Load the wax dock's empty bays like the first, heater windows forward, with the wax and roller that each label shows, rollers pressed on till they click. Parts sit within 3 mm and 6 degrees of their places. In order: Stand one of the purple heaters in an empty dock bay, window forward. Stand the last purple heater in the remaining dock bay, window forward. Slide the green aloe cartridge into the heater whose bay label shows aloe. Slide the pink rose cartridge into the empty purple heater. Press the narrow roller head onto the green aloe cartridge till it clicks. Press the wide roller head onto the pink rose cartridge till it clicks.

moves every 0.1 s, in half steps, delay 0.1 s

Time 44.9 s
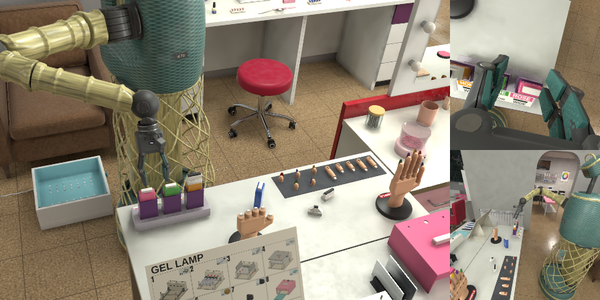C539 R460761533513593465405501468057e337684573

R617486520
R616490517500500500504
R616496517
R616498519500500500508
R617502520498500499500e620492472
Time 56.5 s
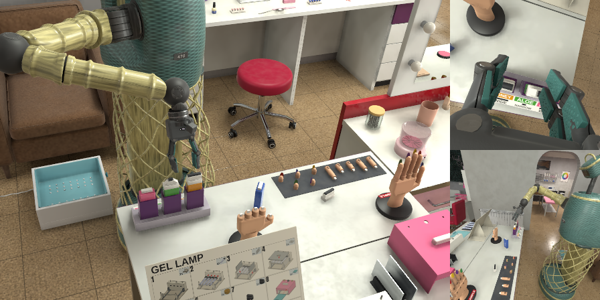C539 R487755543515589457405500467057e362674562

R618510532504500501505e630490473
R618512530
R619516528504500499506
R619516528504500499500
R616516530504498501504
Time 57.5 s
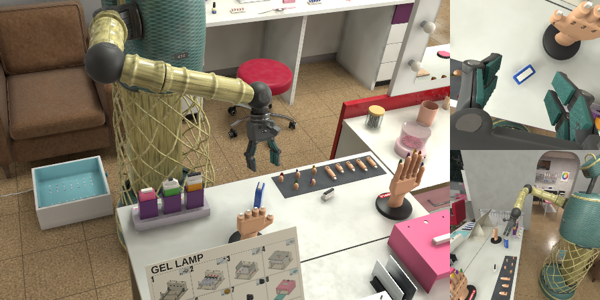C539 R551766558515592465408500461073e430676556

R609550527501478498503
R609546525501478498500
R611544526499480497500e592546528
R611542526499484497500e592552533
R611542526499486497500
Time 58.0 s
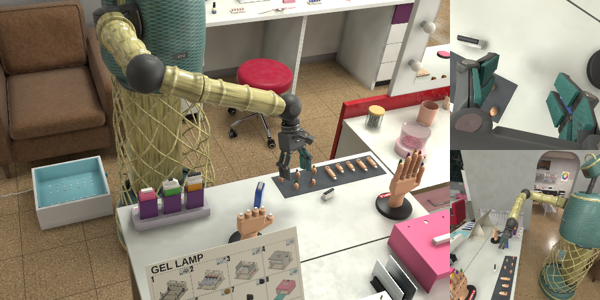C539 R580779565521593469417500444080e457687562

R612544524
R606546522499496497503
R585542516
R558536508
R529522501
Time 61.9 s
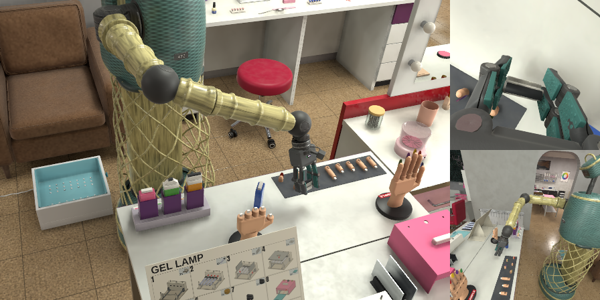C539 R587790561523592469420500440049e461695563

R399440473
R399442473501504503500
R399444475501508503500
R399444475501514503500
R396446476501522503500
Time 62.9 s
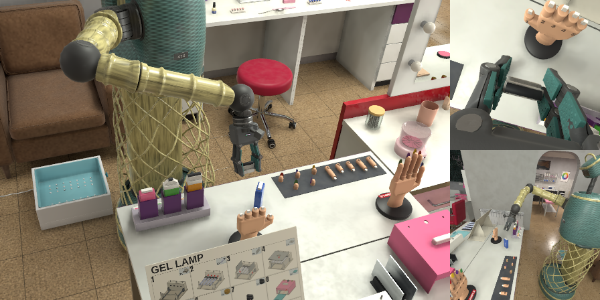C539 R531760548515593465408500461049e408673554

R388460482499508502500
R388462484e383492518
R388466484501502503500e380502522
R386474483
R384480483
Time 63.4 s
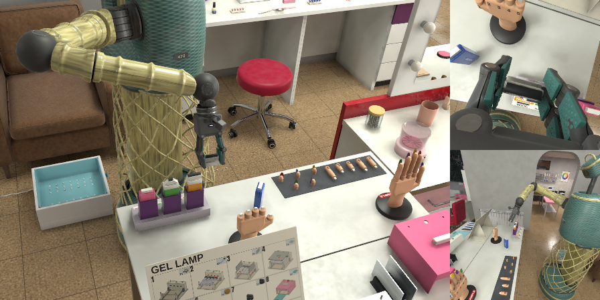C539 R501750543513592464405500468049e377670559

R383490487
R384502489
R387522488e386540544
R393538488e394550545
R409564491e417554537
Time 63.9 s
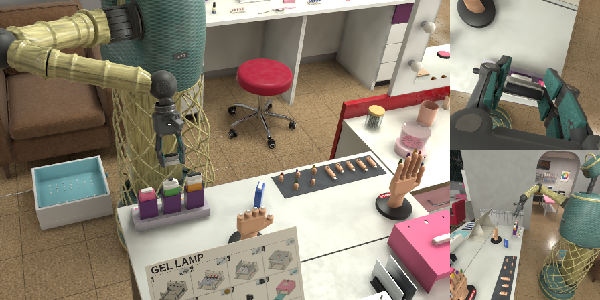C539 R470749540512592464405500468049e345676570

R427578492
R456576495
R478562497
R492536500
hold
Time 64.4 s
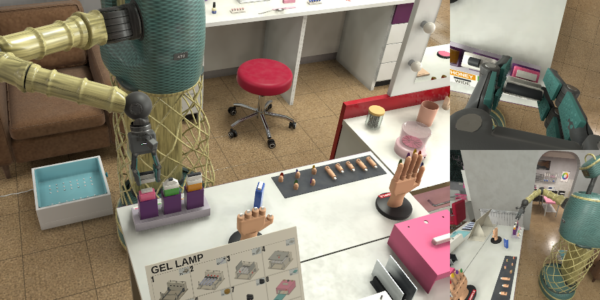C539 R453767538512593464405500468049e331687577

hold
R502498501
hold
R502500501
hold
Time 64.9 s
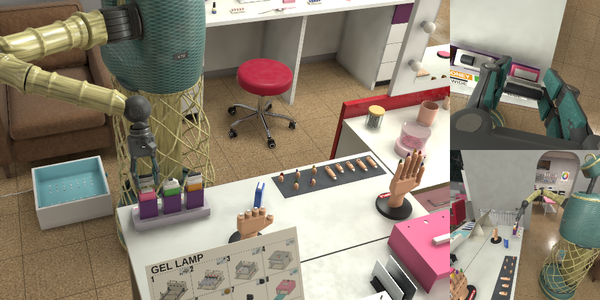C539 R453769538512593464405500469049e331688577

hold
R501498503
R503498503
hold
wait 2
R503500490
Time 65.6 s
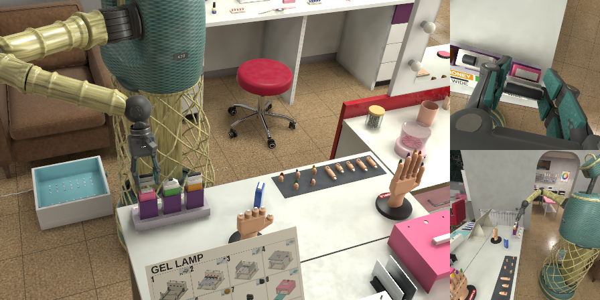C539 R453769538512593464405500469049e331688576

R504502480
R505502478502498501500
R505502483
R504502489
R501504496
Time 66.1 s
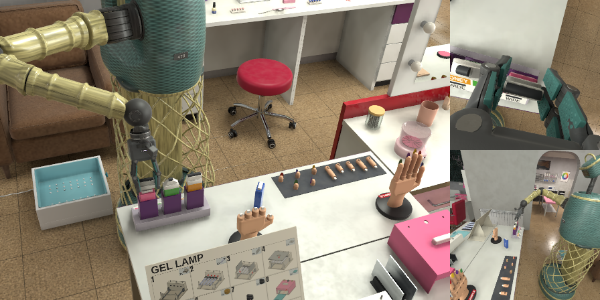C539 R454770534512593465405500468049e332687575

R502508501
R502512501
R502516501
R500520500
R499526502
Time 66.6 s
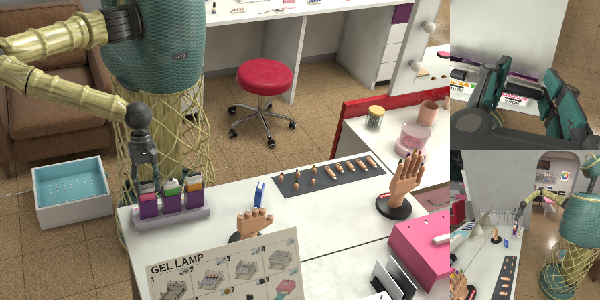C539 R454772533512593465405500468049e333688575

R502530501
hold
R500522500
R500522500
hold
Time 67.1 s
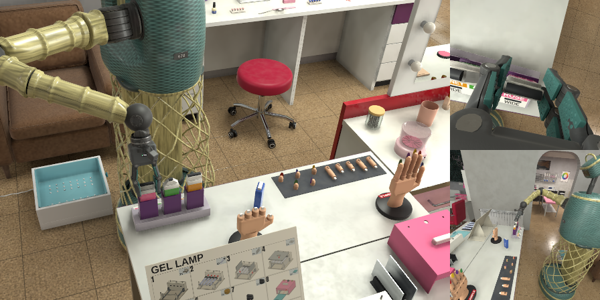C539 R454773533512593464405499468049e333688575

R500520500
R500512500
R500502500503500499510
R502500501503500499508
R502498501
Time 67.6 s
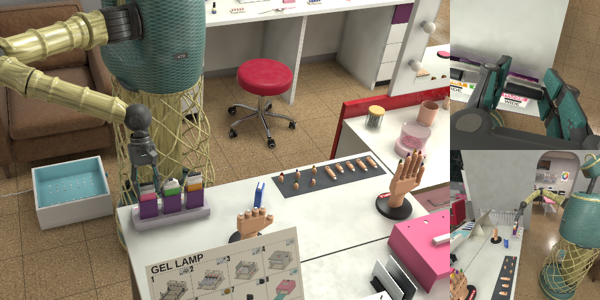C539 R454773533512593465405500468054e333688575

R502494501
R502490501
R499474502
R499456502
R501440503e491492508
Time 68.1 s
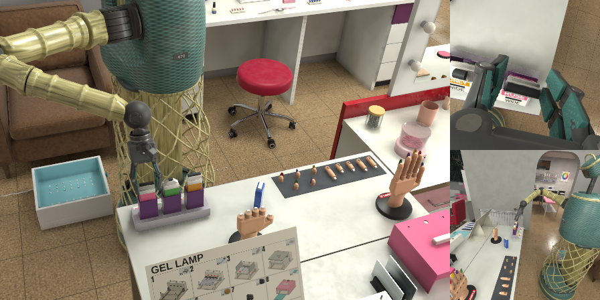C539 R454770533512593465405501468057e332687575

R501434511497500501500
R498436539492500498500
R497440570485500495508
R494456592477500493500
R495472597471500491533
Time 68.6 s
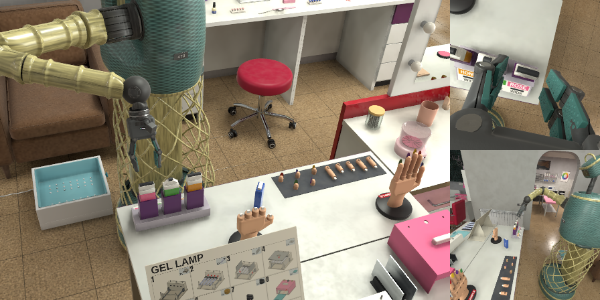C539 R453753543515589458405500468063e327685580

R497486583479500493500
R499492563
R500496534
hold
hold
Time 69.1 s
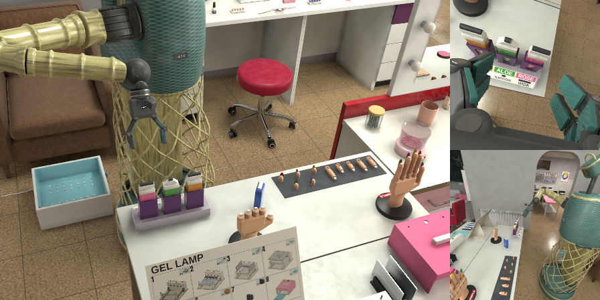C539 R453750560518583447405500468090e324685583

hold
hold
hold
hold
hold
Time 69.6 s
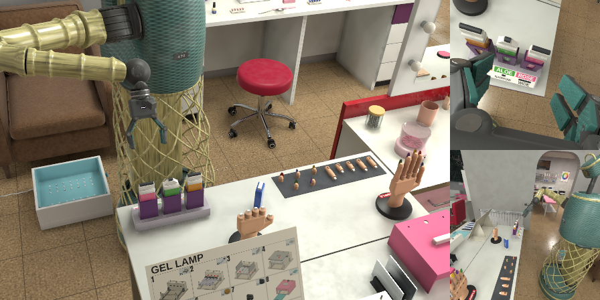C539 R452750560518583448405500468090e324685583

hold
hold
hold
hold
hold
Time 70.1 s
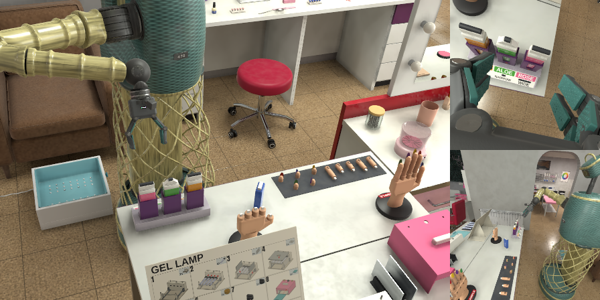C539 R452750560518583448405500468090e324685583

done
